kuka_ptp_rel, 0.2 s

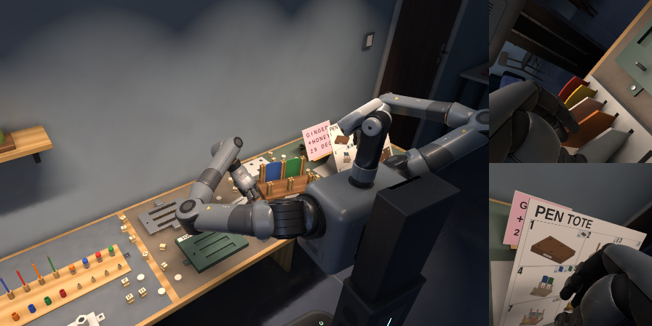R joints 57 133 -56 129 -92 59 -119, 419 -400 243, -1 0 -100, 82 -57 -1, 15, tips 17 31 124, 25 63 125, 6 62 125, -13 41 66. L joints 52 53 -44 103 115 -100 -114, 470 114 108, 7 -31 -95, 98 21 0, 25, tips 17 -26 123, 25 -68 125, 6 -68 125, -13 -40 67. Torso joints 575. Base. Camera -445 654 1012, 71 -41 -57, -48 -88 2

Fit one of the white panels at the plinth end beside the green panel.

R: PTP_REL {A1 0.00, A2 -0.05, A3 0.06, A4 0.00, A5 -0.02, A6 0.07, A7 0.04}
R: GRIP(15.2)
L: PTP_REL {A1 -0.07, A2 0.01, A3 0.03, A4 -0.07, A5 -0.03, A6 -0.04, A7 -0.11}
L: GRIP(24.3)
L: SET_thumb({thumb_x 0.0, thumb_y -1.0, thumb_z 0.0})
L: SET_index({index_x -0.1, index_y 1.1, index_z 0.0})
L: SET_middle({middle_x 0.0, middle_y 1.5, middle_z 0.0})
